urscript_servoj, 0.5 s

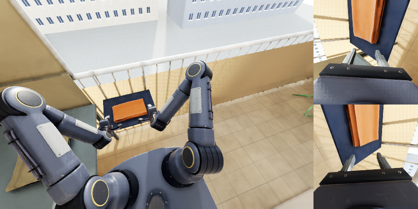R joints 14 64 27 133 25 -76 46, 457 -110 845, 78 0 -63, 63 0 78, 67. L joints 6 53 3 136 11 -62 64, 457 178 845, 78 -1 -63, -63 1 -78, 59. Torso joints 539. Base. Camera 41 -22 1541, 54 -17 -83, -31 -95 0
servoj([0.2420, 1.1196, 0.4633, 2.3194, 0.4425, -1.3196, 0.7980]) # right
rq_move(100) # right
servoj([0.1113, 0.9254, 0.0445, 2.3676, 0.1874, -1.0896, 1.1174]) # left
rq_move(118) # left
set_torso([0.539])
set_base([0.000, 0.000, 0.0000])

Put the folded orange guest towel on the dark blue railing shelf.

servoj([0.1893, 0.8136, 0.6458, 2.2771, 1.0147, -1.0043, 0.5002]) # right
rq_move(69) # right
servoj([-0.1362, 0.5755, -0.0228, 2.3336, 0.6840, -0.5466, 0.8278]) # left
rq_move(69) # left
